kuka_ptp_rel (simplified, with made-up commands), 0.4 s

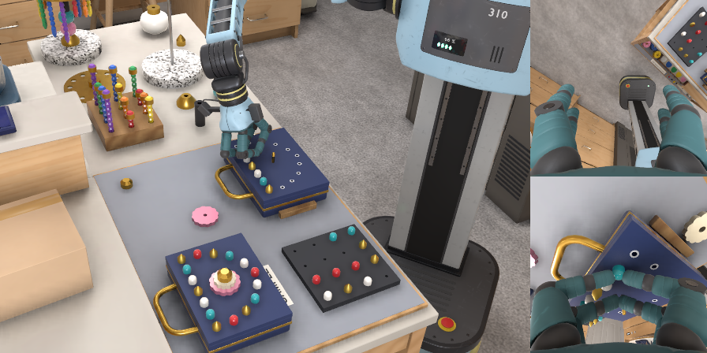R joints 83 85 -93 109 -77 72 23, 411 -339 56, 2 32 -95, -100 6 -1, 6, tips 19 -11 105, 19 11 105, -19 6 108, -19 -5 108. L joints 144 38 -125 84 -51 98 -55, 473 236 342, 0 0 -100, 0 -100 0, 112, tips 19 66 131, 19 -66 131, -19 -66 131, -19 66 131. Torso joints 617. Base. Camera 1408 128 920, -71 -31 -64, -42 90 3

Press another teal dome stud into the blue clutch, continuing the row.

R: PTP_REL {A1 2.50, A2 -4.48, A3 3.67, A4 2.07, A5 0.47, A6 4.05, A7 7.17}
R: GRIP(22.9)
R: SET_thumb({thumb_x 0.0, thumb_y -7.2, thumb_z 2.8})
R: SET_index({index_x 0.0, index_y 8.2, index_z 3.5})
R: SET_middle({middle_x 0.0, middle_y 13.5, middle_z 1.6})
R: SET_ring({ring_x 0.0, ring_y -13.2, ring_z 0.9})
L: PTP_REL {A1 0.23, A2 0.45, A3 -0.07, A4 0.53, A5 -0.09, A6 -0.09, A7 0.08}
